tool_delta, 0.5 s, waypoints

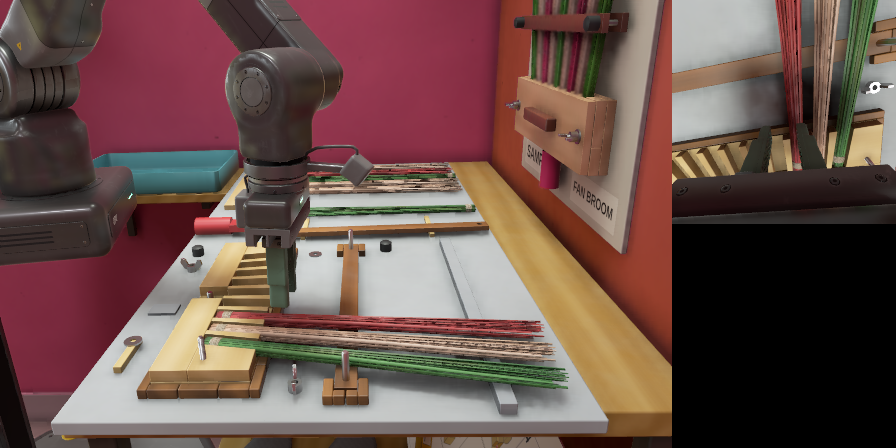R -71 283 572, -3 100 0, -13 0 -99, 28. Base. Camera 349, -1 34 94, 100 4 0

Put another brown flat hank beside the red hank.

R486314493500502496500 B500500500
